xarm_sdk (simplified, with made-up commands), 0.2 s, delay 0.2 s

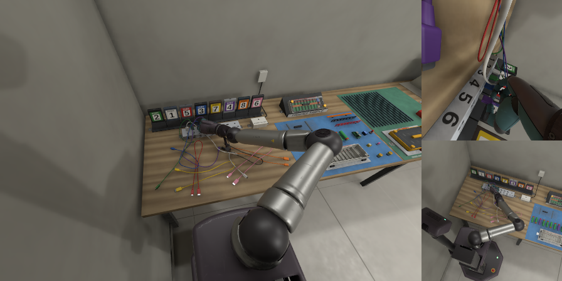R 672 41 66, 94 -2 -35, 1 100 -4, 4, tips 19 33 107, 20 58 108, 7 45 62, -10 43 55, -22 42 51. Base. Camera 14 138 762, 60 -12 -79, -19 -98 0
arm.set_servo_cartesian([672.3, 41.3, 65.7, -174.3, 69.5, -175.1])
arm.set_gripper_position(35)
arm.move_thumb(19.0, 32.8, 106.6)
arm.move_index(20.3, 57.9, 107.8)
arm.move_middle(6.7, 45.5, 62.4)
arm.move_ring(-9.8, 43.1, 55.3)
arm.move_little(-22.2, 42.4, 50.7)
base.move(0.0, 0.0, 0.0)

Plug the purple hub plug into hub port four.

arm.set_servo_cartesian([672.6, 41.9, 61.6, -173.6, 69.5, -174.5])
arm.set_gripper_position(0)
arm.move_thumb(20.5, 55.9, 92.5)
arm.move_index(22.9, 36.1, 92.9)
arm.move_middle(6.7, 45.5, 62.0)
arm.move_ring(-9.9, 43.4, 55.2)
arm.move_little(-21.9, 42.3, 50.9)
base.move(-0.1, -0.1, 0.0)
